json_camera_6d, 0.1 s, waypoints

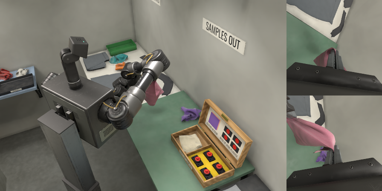R 61 -109 1759, 53 -8 84, 36 -88 -31, 3. L -47 -66 1921, 55 7 84, 42 -88 -21, 2. Base. Camera 1376, -9 -78 -61
{"right": {"position": [0.061, -0.109, 1.759], "rotation": [-0.766, -0.470, 0.440, 0.359, -0.879, -0.314], "gripper": 0.003}, "left": {"position": [-0.047, -0.066, 1.921], "rotation": [-0.722, -0.467, 0.510, 0.424, -0.882, -0.207], "gripper": 0.002}, "base": [0.000, 0.000, 0.000]}

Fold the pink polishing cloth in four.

{"right": {"position": [0.062, -0.110, 1.757], "rotation": [-0.767, -0.471, 0.436, 0.363, -0.879, -0.311], "gripper": 0.000}, "left": {"position": [-0.047, -0.065, 1.923], "rotation": [-0.727, -0.463, 0.506, 0.424, -0.884, -0.199], "gripper": 0.000}, "base": [0.000, 0.000, 0.000]}
